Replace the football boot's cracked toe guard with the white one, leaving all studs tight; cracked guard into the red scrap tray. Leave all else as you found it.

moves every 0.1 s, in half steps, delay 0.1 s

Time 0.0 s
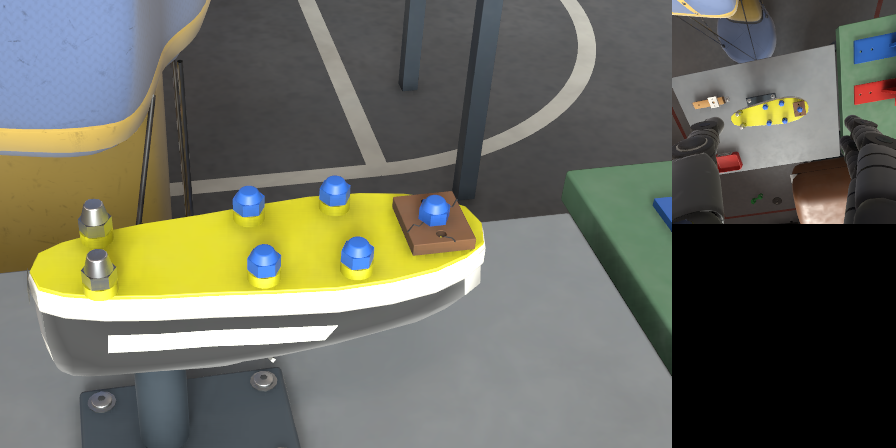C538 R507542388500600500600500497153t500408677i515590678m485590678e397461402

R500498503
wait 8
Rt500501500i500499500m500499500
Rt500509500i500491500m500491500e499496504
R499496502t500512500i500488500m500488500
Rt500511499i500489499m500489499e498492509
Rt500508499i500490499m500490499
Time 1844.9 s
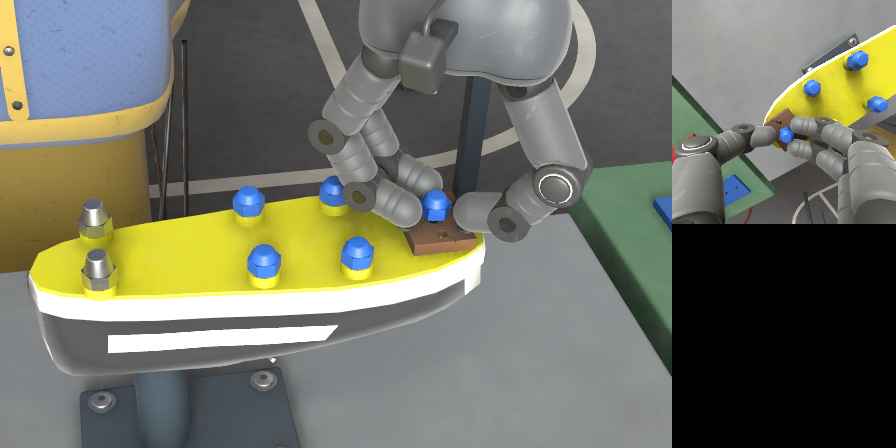C538 R521597381500600500410500543016t500479658i515518660m485517660e417464396

hold
hold
R499498502500502500500
R499498502500506500500t500505500i500495500m500495500e502500501
R500498503500506500500t500506500
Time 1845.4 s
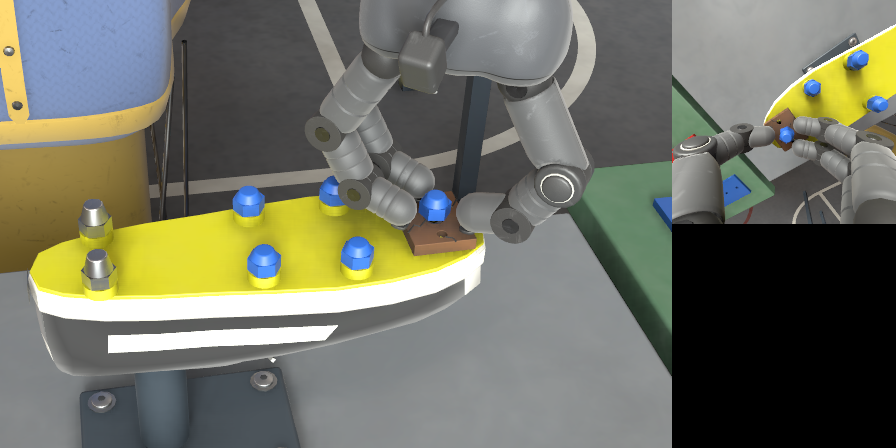C538 R521597381500600500410500544020t500478658i515520660m485521660e417464396

R500498503i500495500m500495500
Rt500504500i500495500m500495500
Rt500503500i500495500m500495500
Rt500499500i500495500m500495500
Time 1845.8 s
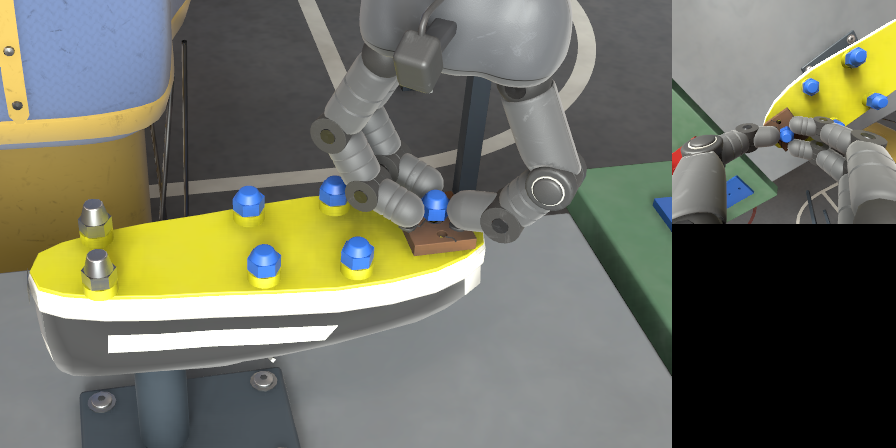C538 R521597381500600500411500546009t500484659i515515660m485515660e417464396

Rt500497500i500499500m500494500
Rm500494499
Rt500502500i500498499m500499499
R502498501500496500500t500505498i500496498m500498498
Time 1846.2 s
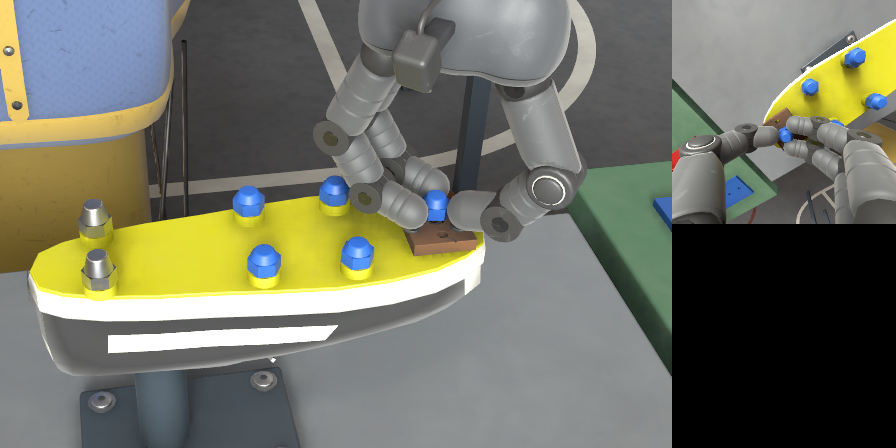C538 R520597381500600500411500546007t500482659i515512661m485510661e417464396

Rt500506497i500495497m500497497
R502498501500496500500t500503498i500497498m500498498
Rt500499500i500499500m500499500
R499496502498498499500t500498501i500501501m500501501
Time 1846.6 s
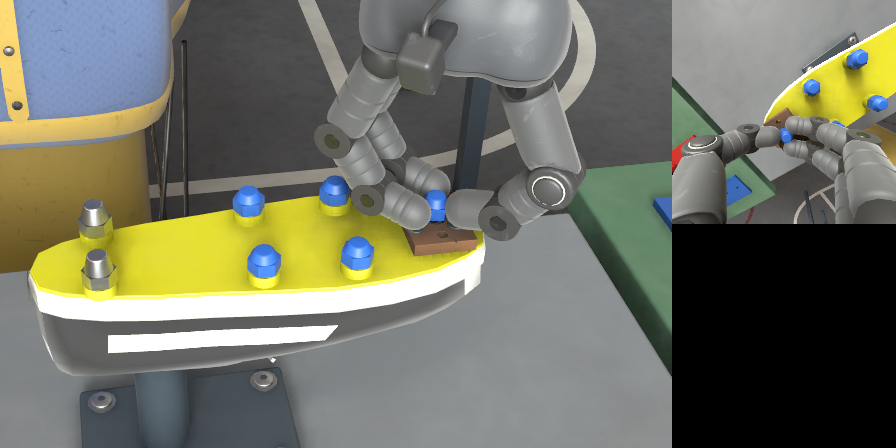C538 R521597381500600500410500543004t500485658i515511660m485511660e417464397

Rt500496501i500503501m500502501
Rt500495500i500504500m500504500
Rt500495500i500505500m500505500
Rt500496500i500508499m500510499
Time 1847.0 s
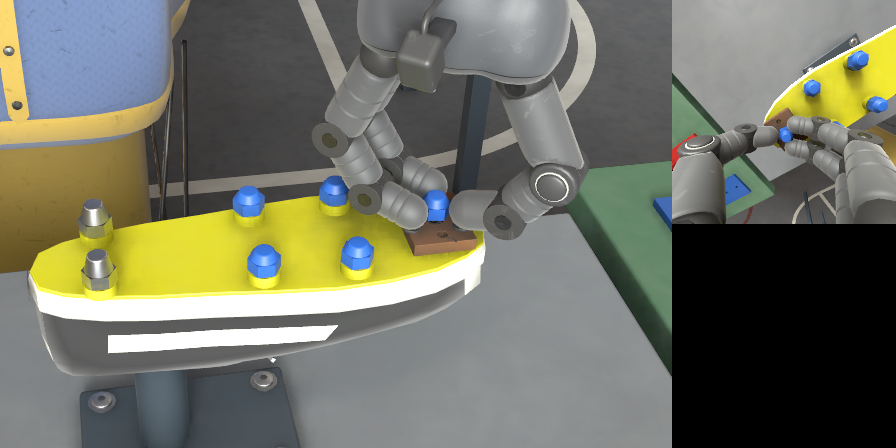C538 R521597381501600500409501543010t500481659i515514661m485513661e416463397

R500498503t500498500i500506499
Rm500504500
Ri500501500
Rm500499500
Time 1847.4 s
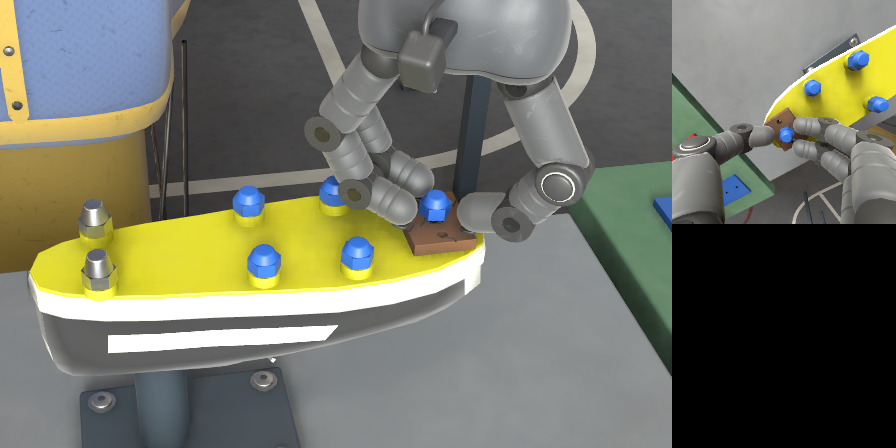C538 R521597381500600500410501543021t500477659i515521660m485521660e417463397

Rt500501500
R499498502500504500500
R499498502500508500500t500504500i500496500m500496500
Rt500505500i500495500m500495500
Ri500495500m500495500
Rt500503500i500495500m500495500
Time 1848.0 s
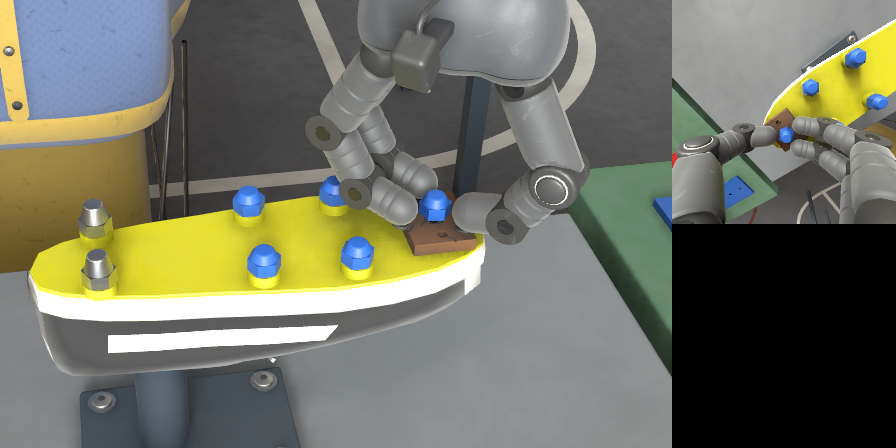C538 R521597381500600500411501546013t500482658i515517660m485517660e416464396

Rt500503500i500495500m500495500
Rt500503500i500495500m500495500
Rt500504500i500495500m500495500
Rt500499500i500501500m500494500
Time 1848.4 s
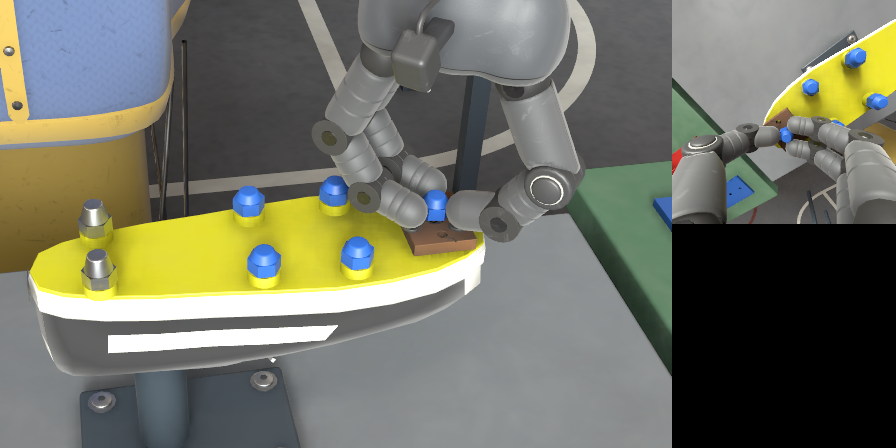C538 R521597381500600500411501546006t500484659i515512660m485512661e416464396

Rt500500499i500499499m500499499
R500500503500496500500t500502498i500498498m500498498
R500500503500494500500t500505497i500496498m500498497
Rt500503499i500498499m500498499
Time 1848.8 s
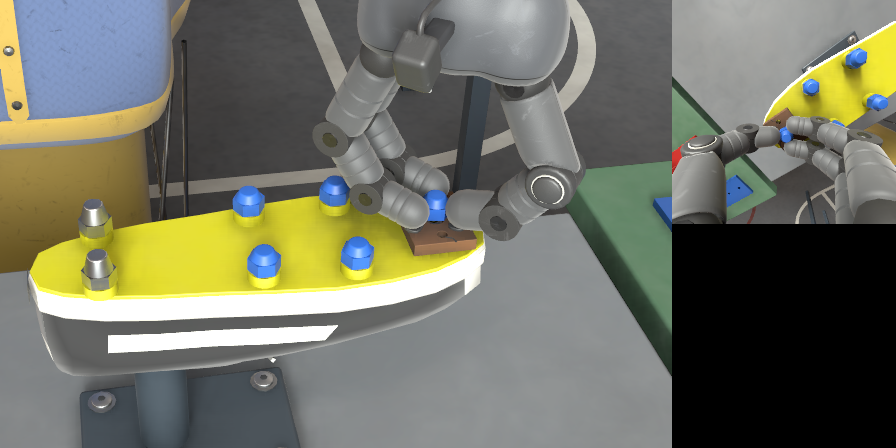C538 R521597381500600500410501544004t500485658i515511660m485511660e416464396

R500498503500498500500t500500501i500499500m500499500
Rt500498501i500501501m500501501
Rt500497500i500503500m500503500
Rt500496500i500504500m500504500
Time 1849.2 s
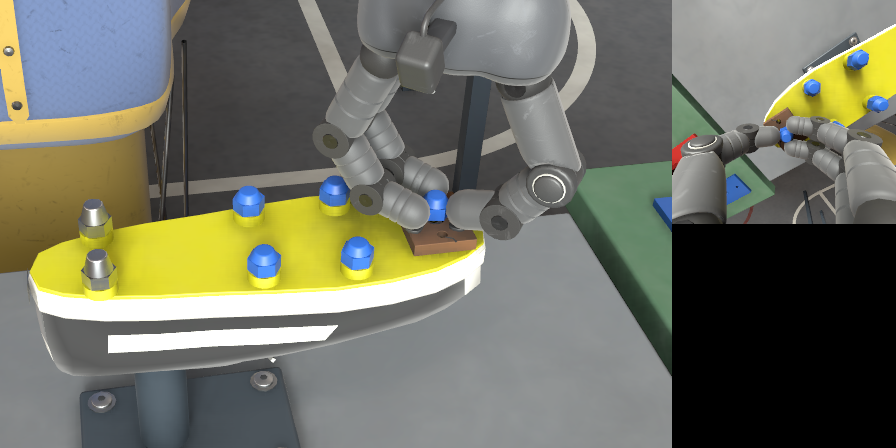C538 R521597381500600500410500543006t500483659i515512660m485512661e416463396

Rt500495500i500505500m500505500
Rt500496500i500508500m500509500
Ri500506500m500508500
Rm500507500
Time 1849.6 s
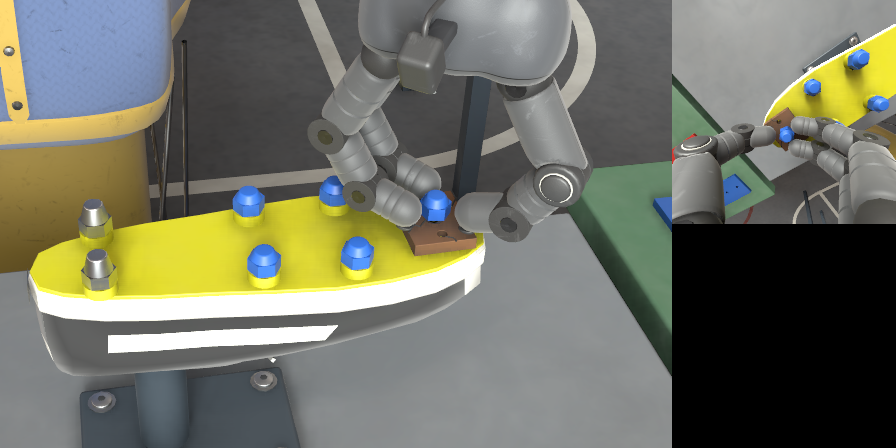C538 R521597381500600500410500543018t500478659i515519660m485518660e416463396

Ri500501500m500501500
hold
hold
R499498502500502500500m500499500
R498496499500506500500t500505500i500496500m500496500
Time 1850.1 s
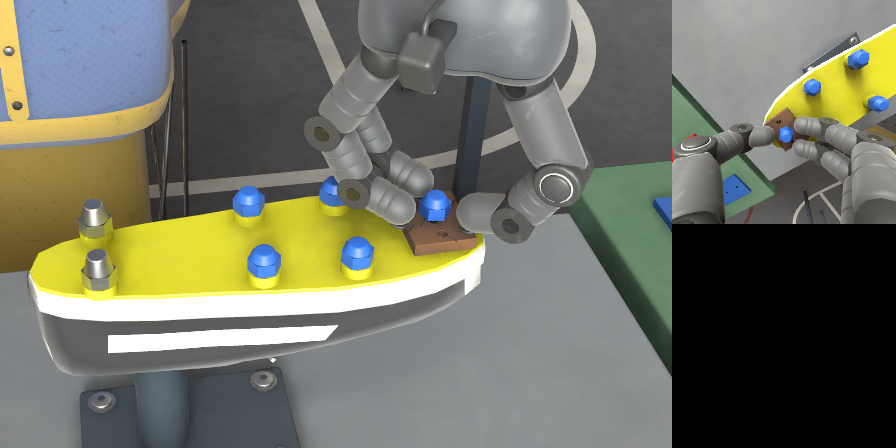C538 R521597381500600500410500543021t500478659i515521660m485521660e416463396

Ri500495500m500495500
R499498502t500505500i500495500m500495500
Rt500503500i500495500m500495500
Rt500503500i500495500m500495500
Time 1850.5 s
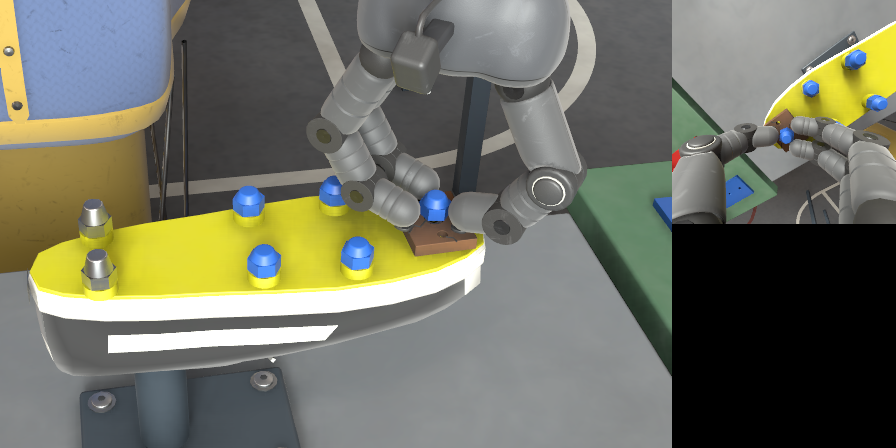C538 R520597380500600500411500545012t500482659i515517660m485517660e416464396

Rt500500499i500495500m500495500
Rt500498500i500495500m500495500
Ri500495500m500494500
Ri500495500m500494499
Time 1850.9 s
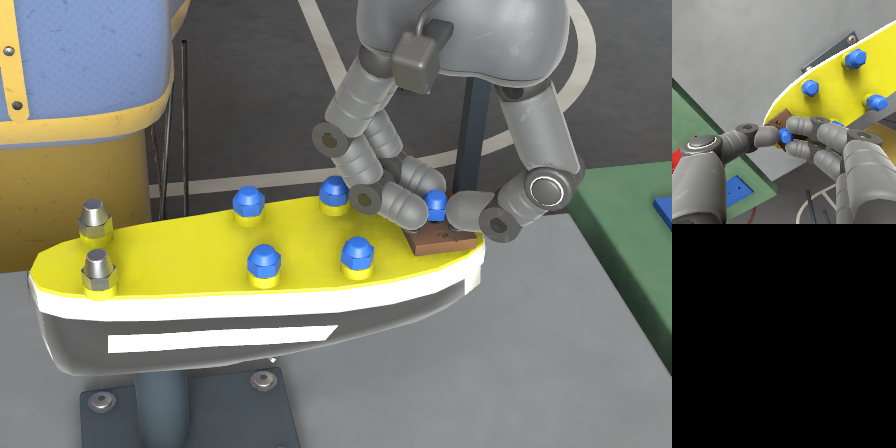C538 R520597381500600500411500545007t500482659i515511660m485512661e416464396

R502498501499498502500t500503499i500499499m500498498
R502498501499496502500t500505498i500499498m500498497
R502498501500496500500t500504498i500499498m500498498
R502498501500496500500t500500499i500499500m500499500
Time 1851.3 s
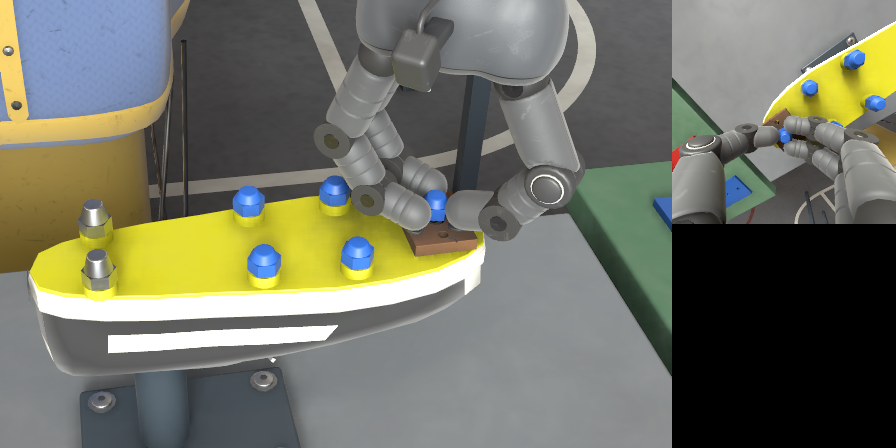C538 R520597381500600500410500544005t500483659i515509660m485511661e417463397

Rt500497501i500500501m500500501
Rt500495501i500501501m500501501
Rt500495501i500503500m500503500
Rt500495500i500504500m500504500
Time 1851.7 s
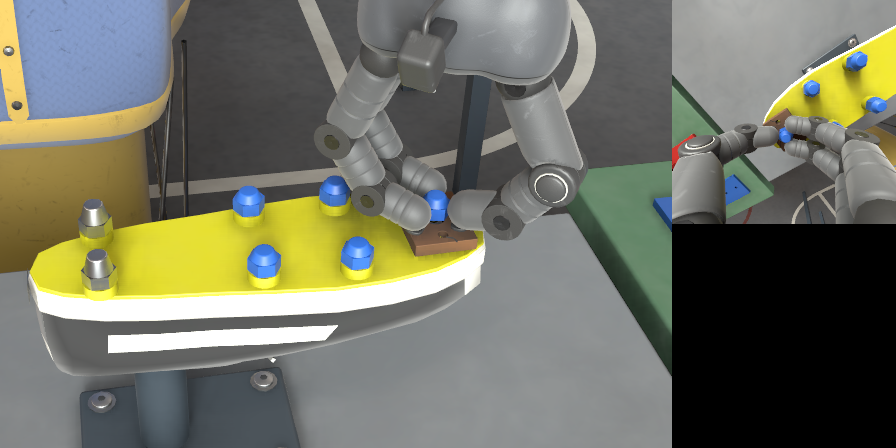C538 R520597381500600500409500542008t500481659i515510661m485512661e417463397

Rt500495500i500512499m500510499
Rt500499500i500512499m500510499
Rt500501500i500507500m500508499
Ri500501500m500501500
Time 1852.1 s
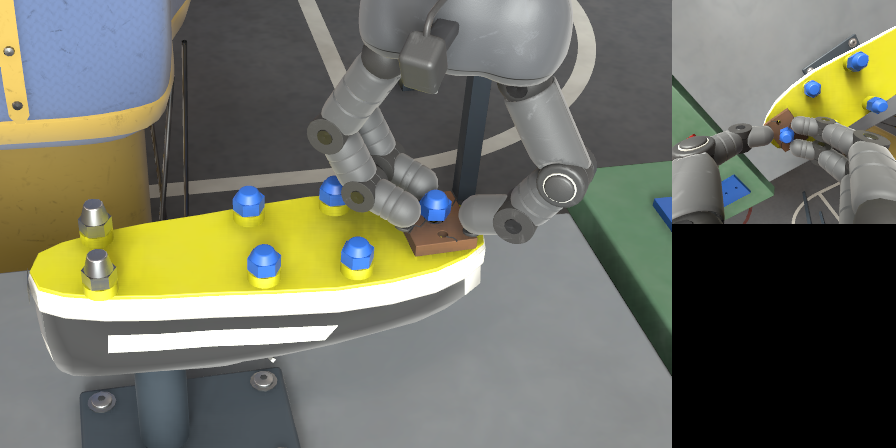C538 R521597380500600500409500542022t500476659i515520660m485520660e417463397

hold
Rm500498500
R499498502500504500500i500499500
R499498502500506500500t500505500i500496500m500496500
R500498503500506500500i500495500m500495500
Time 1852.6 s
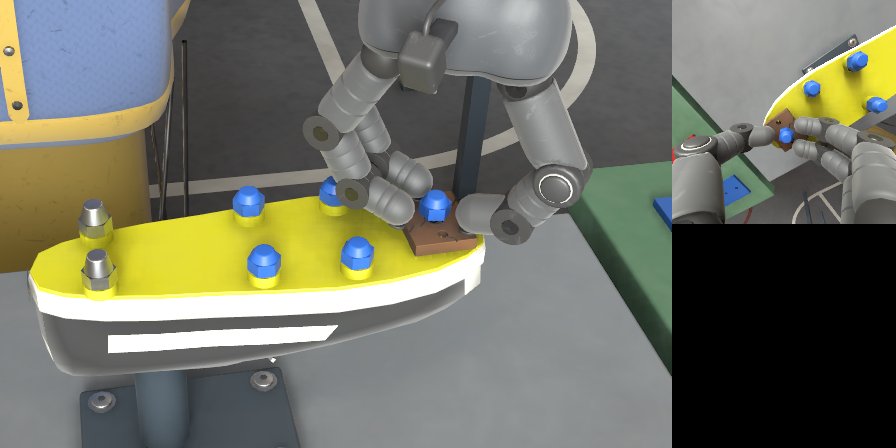C538 R520597380500600500410500543021t500478659i515521660m485521660e417463397

Ri500495500m500495500
Rt500503500i500495500m500495500
Rt500503500i500495500m500495500
Rt500503500i500495500m500495500
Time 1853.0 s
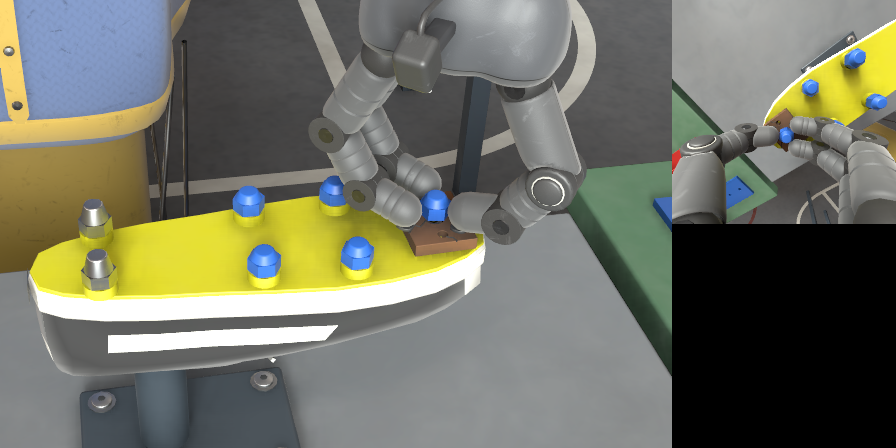C538 R521597381500600500411500546011t500483659i515516660m485516660e417464396

Rt500501500i500495500m500495500
Rt500499500i500495500m500494500
R499498502500498500500t500499499i500500499m500494499
R499498502500496500500t500503498i500499498m500499498
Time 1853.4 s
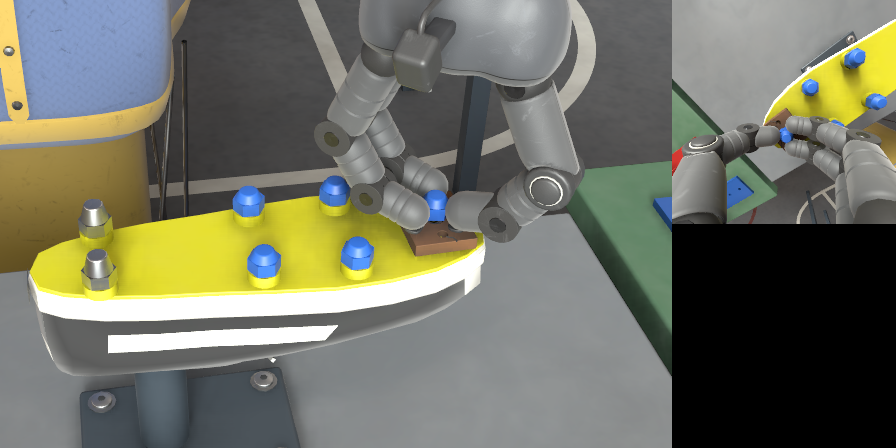C538 R520597381500600500411500546005t500484659i515511661m485512661e417464396

R502498501500496500500t500505497i500498498m500499497
R502498501500496500500m500499498
Rt500501500i500499500m500498500
Rt500497501i500501501m500499501
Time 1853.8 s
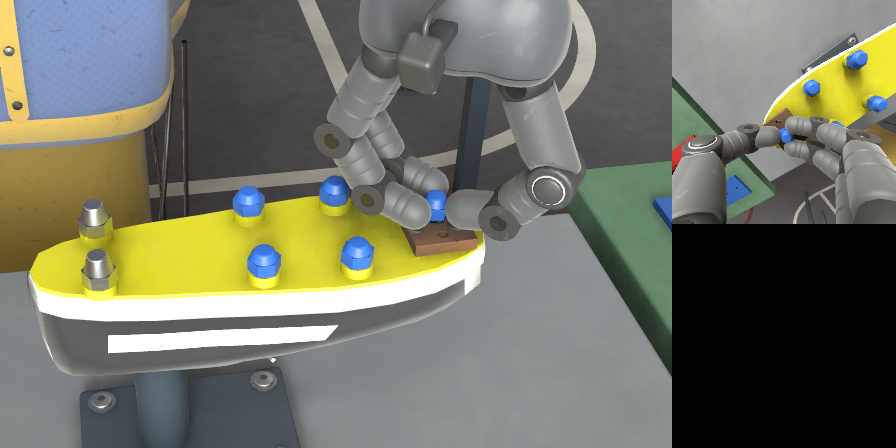C538 R521597381500600500410500543004t500485658i515511660m485512660e417464397

Rt500496501i500503501m500501501
Rt500495500i500504500m500503500
Rt500495500i500505500m500504500
Rt500495500i500508500m500511500
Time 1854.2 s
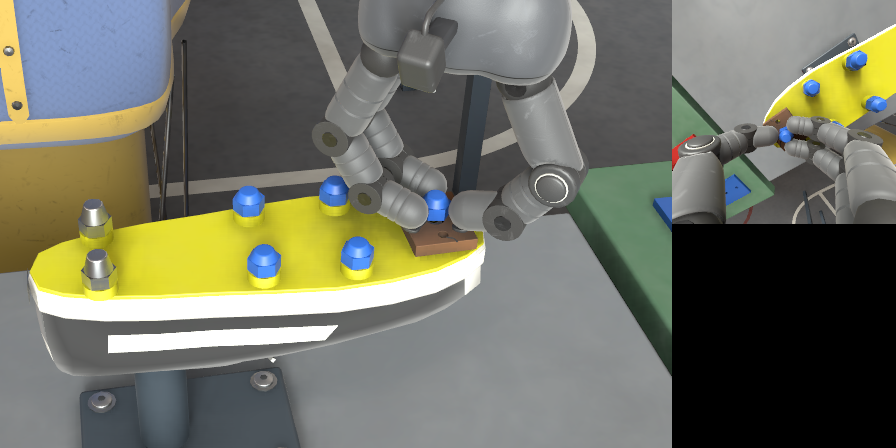C538 R521597381500600500410500543011t500480659i515514660m485513661e417464397

Rt500498500m500510499
Ri500504500m500505499
Rt500501500
Rm500499500
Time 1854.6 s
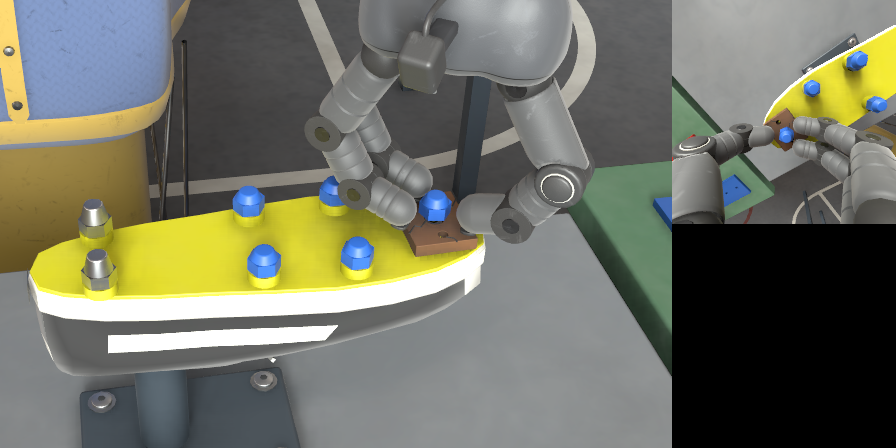C538 R521597381500600500410500543021t500478659i515520660m485522660e417464397

Rm500499500
R499498502500502500500m500499500
R499498502498504499500t500504500i500495500m500496500
R500498503498504499500t500505500m500495500
R500498503500502500500i500495500m500495500
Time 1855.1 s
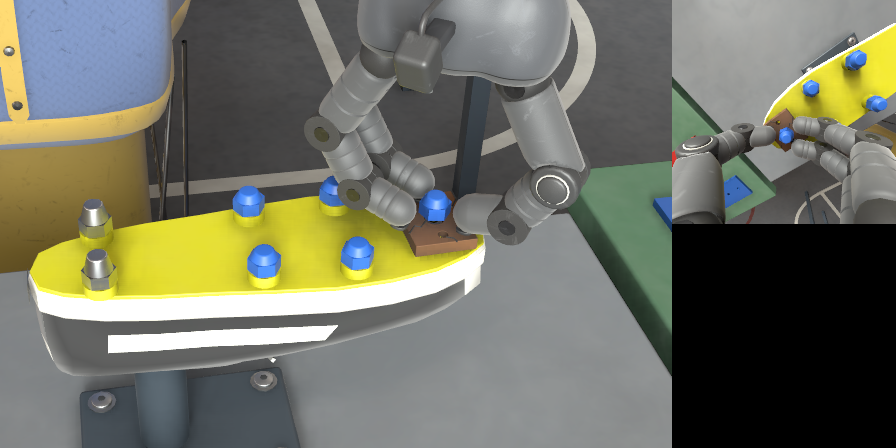C538 R520597381500600499411500545015t500481659i515517660m485518660e416464396

Rt500504500i500495500m500495500
Rt500503500i500495500m500495500
Rt500504500i500495500m500495500
Rt500499500i500494500m500495500
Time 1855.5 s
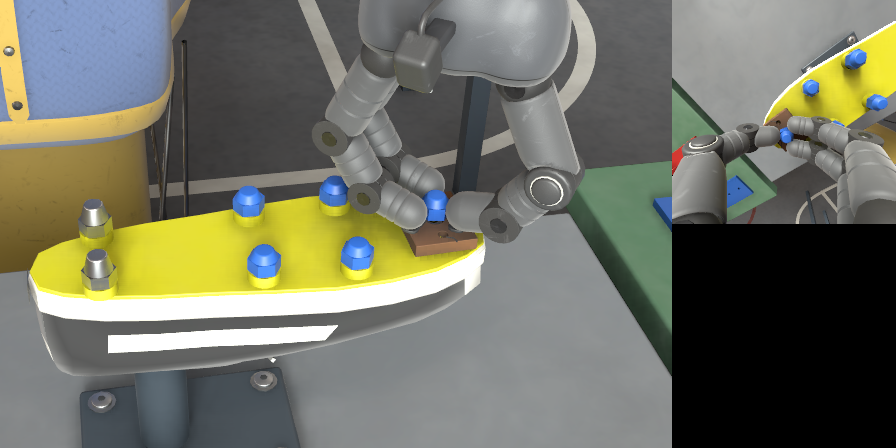C538 R521597381500600500411500545007t500484659i515512661m485514660e417464396

Rt500498499i500499499m500494499
Rt500501499i500499499m500497499
R500498503500498500500t500504498i500498498m500499498
R500498503500496500500t500506497i500497498m500498498
R500498503500496500500t500504498i500497499
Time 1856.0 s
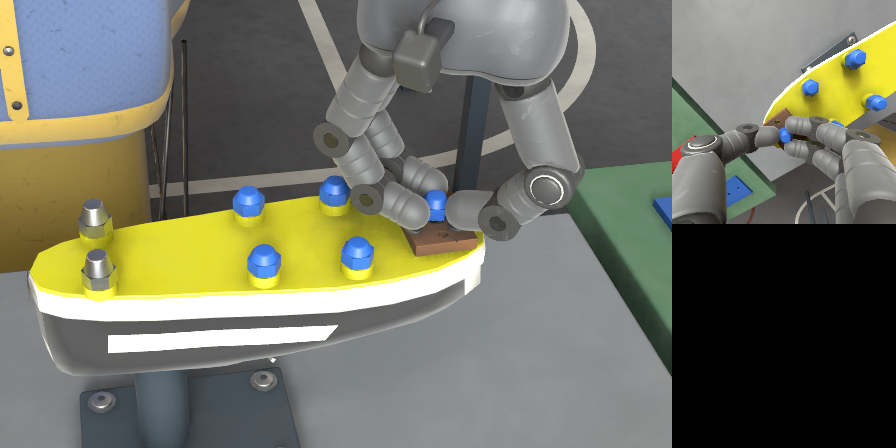C538 R520597381500600500410500544005t500484659i515510660m485512660e416464396

Rt500501500i500499500m500499500
Rt500498501i500501501m500500501
Rt500496500i500503500m500502500
Rt500495500i500504500m500503500
Rt500495500i500505500m500505500
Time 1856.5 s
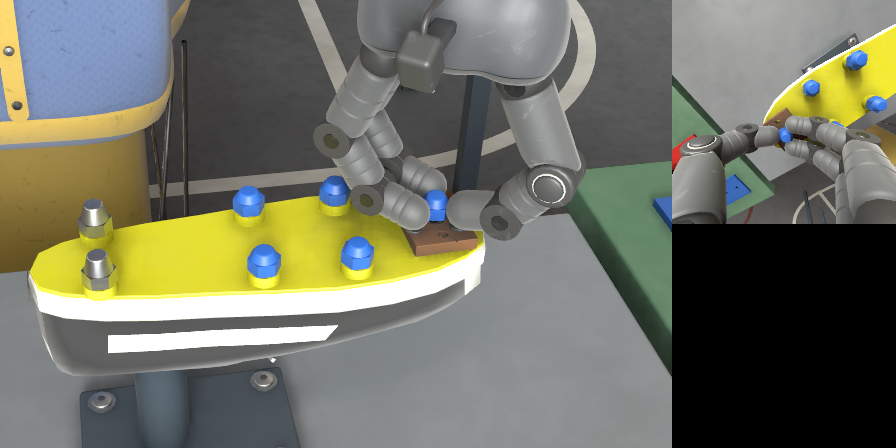C538 R520597381500600500410500543008t500482659i515512661m485513661e417464396

Rt500496500i500509500m500508500
Rt500498500i500507500
hold
Ri500501500
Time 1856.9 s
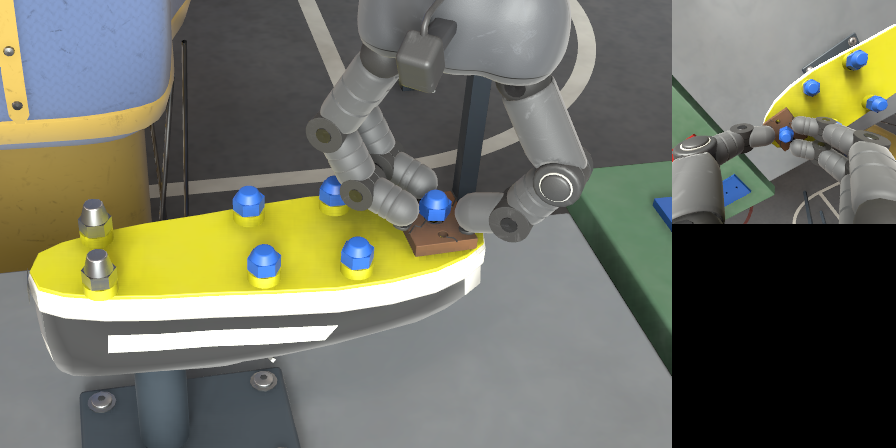C538 R521597381500600500410500543020t500478659i515520661m485520661e417464396

hold
Rt500501500
R500498500500502500500
R500498500500504500500t500505500i500495500m500495500
R500498500500504500500t500505500i500494500m500494500
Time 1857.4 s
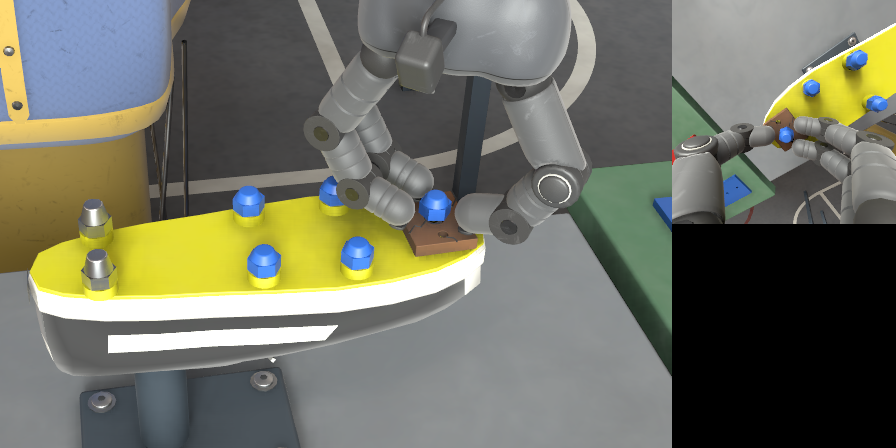C538 R521597380500600500410500544019t500479659i515520661m485520661e417464396

Rt500505500
Rt500504499i500494499m500494499
Ri500494499m500494499
Rt500503500i500495500
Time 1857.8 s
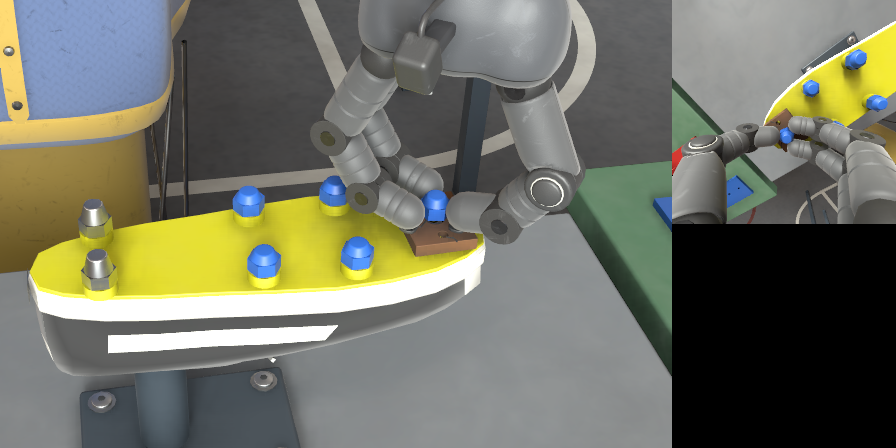C538 R521597380500600500411500545008t500484659i515513660m485514661e417464396

Rt500498500i500495500m500494500
Ri500501500
Rt500500499i500499499m500497499
R502498501500498500500t500504499i500498499m500498498
R502498501500496500500t500505498i500496498m500497497
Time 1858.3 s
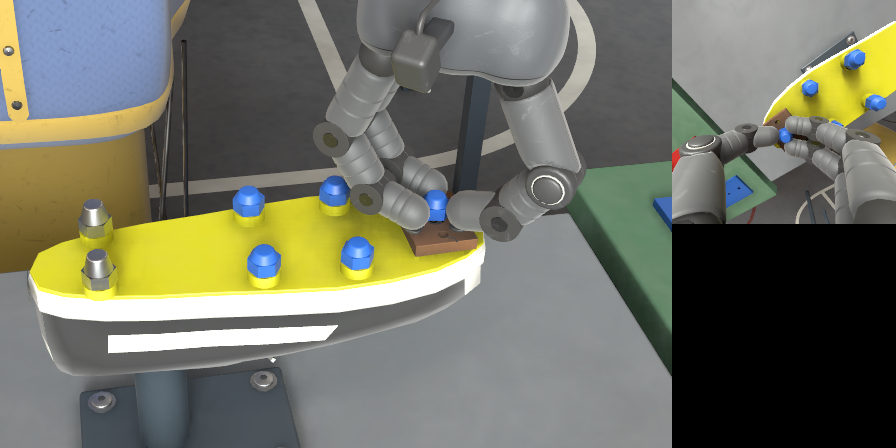C538 R520597381500600500411500545006t500483659i515511660m485512661e416464396

R502498501500496500500m500497498
Rt500500499i500499500m500498500
Rt500497500i500502500m500500501
Rt500496500i500503500m500502500
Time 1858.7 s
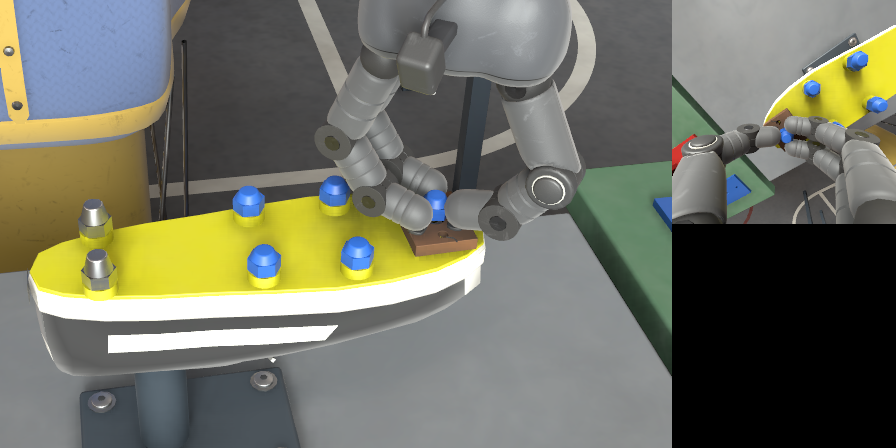C538 R521597380500600500410500543004t500485658i515510660m485512661e417464396

Rt500495500i500504500m500503500
Rt500495500i500505500m500504500
Rt500496500i500510500m500509499
Rt500499501i500507500m500509499
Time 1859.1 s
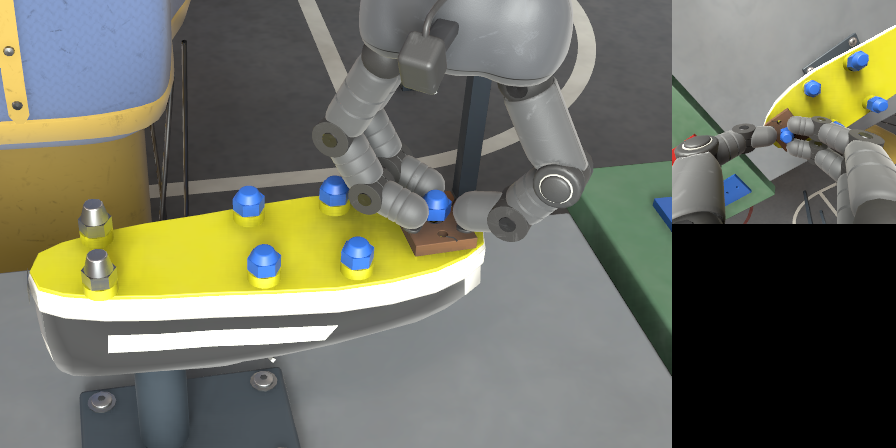C538 R521597380500600500410500543013t500479658i515514660m485515661e417464396

Rm500506499
Ri500501500m500501499
Rm500498500
hold
R498498503500502500500t500500499
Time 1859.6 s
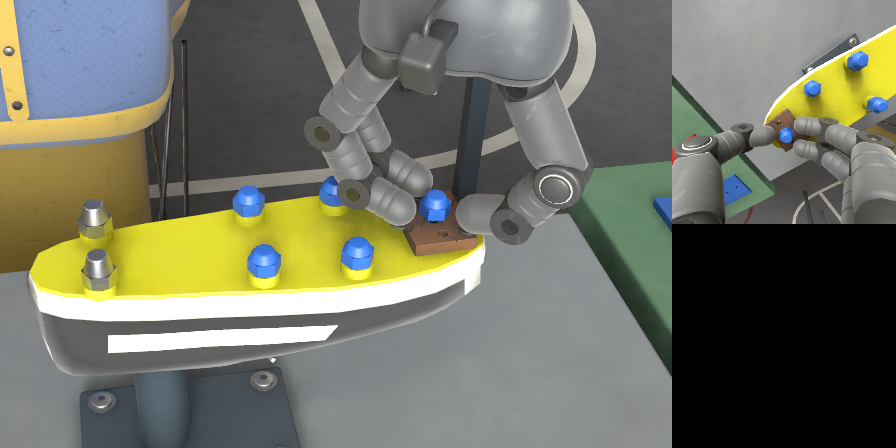C538 R521597380500600500410500543021t500478659i515521660m485521660e417464396

R498498503500504500500t500504499i500496500m500496500
R499498504498504499500t500505500i500495500m500495500
Rt500504500i500495500m500495500
R500498503500502500500t500503500i500495500m500495500
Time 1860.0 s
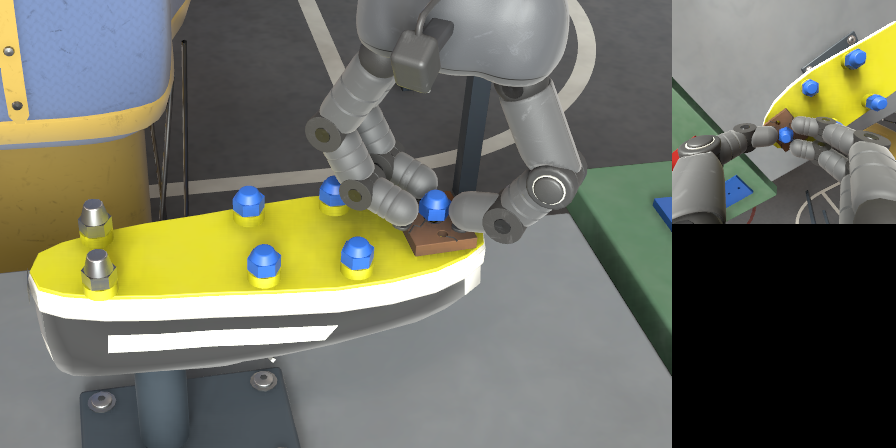C538 R520597381501600500411501545012t500482659i515516660m485517660e416464396

Rt500503500i500495500m500495500
Rt500503500i500495500m500495500
Rt500498500i500495500m500495500
Ri500499500m500494500
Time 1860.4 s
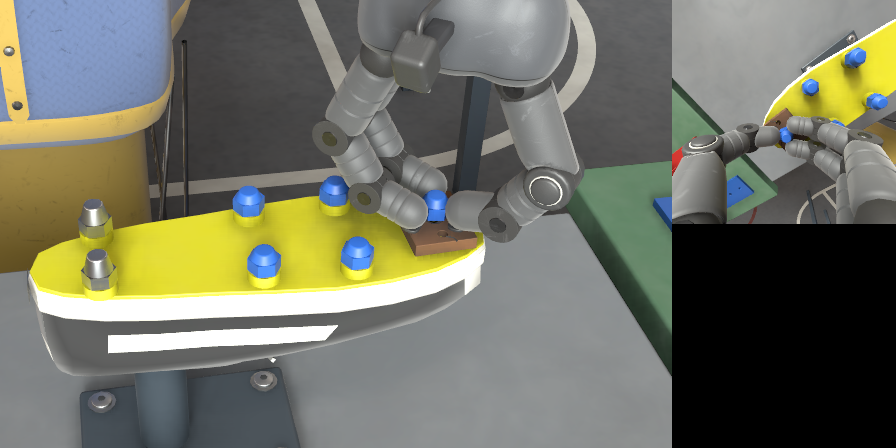C538 R521597381500600500411500546006t500484659i515512661m485512661e416464396

R499498502500498500500t500501499i500499499m500499499
R499498502500496500500t500504498i500498498m500499498
R502498501500496500500t500506498i500497498m500498498
R500498503500496500500t500503499i500498499m500498499
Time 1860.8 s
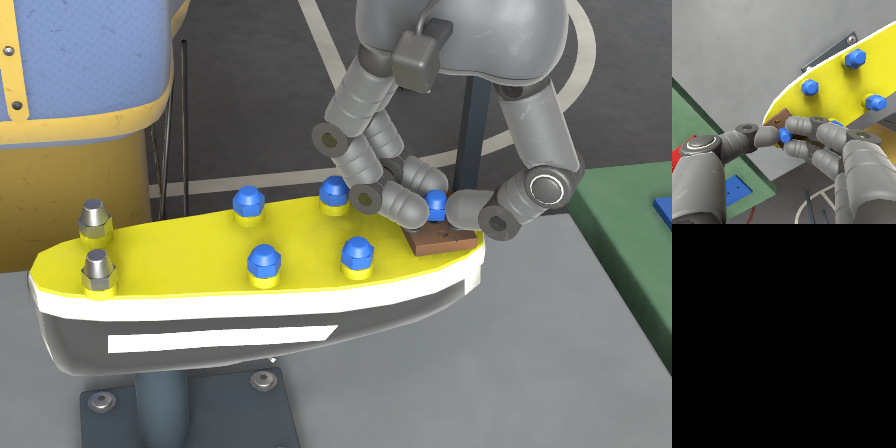C538 R520597381500600500410500544004t500484658i515511660m485511660e416464396

Rt500499500i500499500m500499500
Rt500497500i500501500m500501500
R499498502t500496500i500503500m500502500
Rt500496500i500504500m500504500
Rt500495500i500505500m500505500
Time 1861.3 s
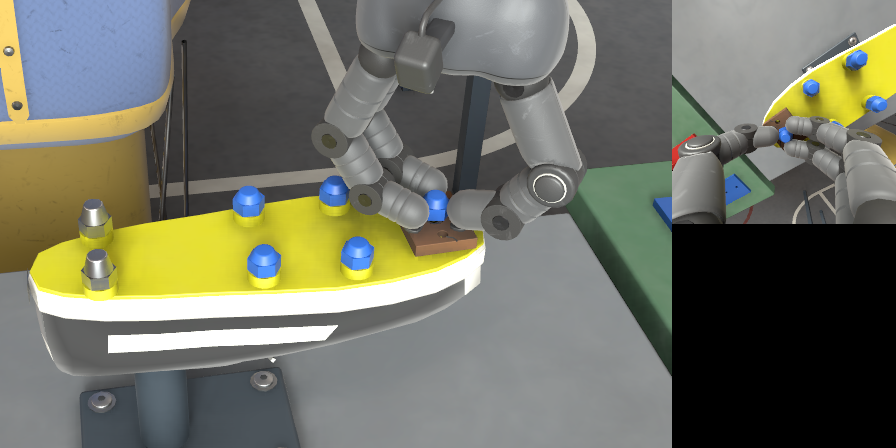C538 R520597381500600500410500543008t500482658i515512660m485512660e416464396

Ri500508500m500510500
Rt500499500i500506500m500507500
Rm500504500
hold
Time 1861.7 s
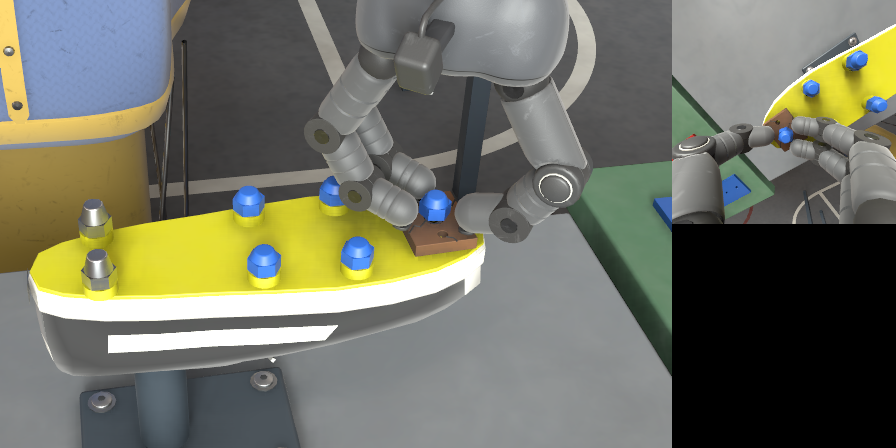C538 R520597381500600500410500543021t500478659i515520660m485521660e416464396

hold
R502498501499502502500
R502498501499506502500t500506500i500496500m500495500
Ri500495500
R500498503t500506500i500495500m500495500
